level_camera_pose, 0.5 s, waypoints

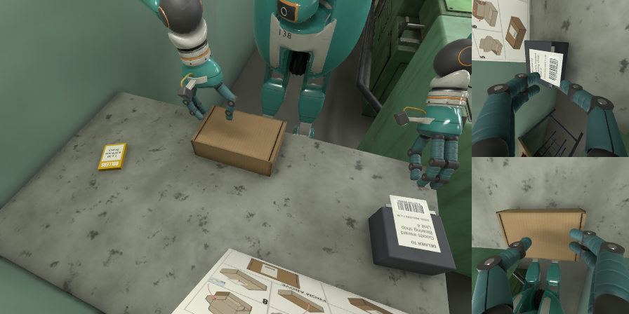R -74 405 424, 12 99 -4, -94 13 33, 60, tips 0 -39 145, 12 38 146, -12 38 147. L 374 445 251, -14 74 -66, 16 67 72, 32, tips 0 25 145, 12 -24 147, -12 -25 147. Base. Camera 1378, -4 81 58, 100 5 0
R482601356512599496406513533060t500500500i500500500m500500500 L593611313486574434516567572032t500500500i500500500m500500500 B500500500

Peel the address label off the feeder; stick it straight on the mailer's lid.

R481601356512599496406513533061 L591622310485571431515571569023t500498500i500504500m500505500
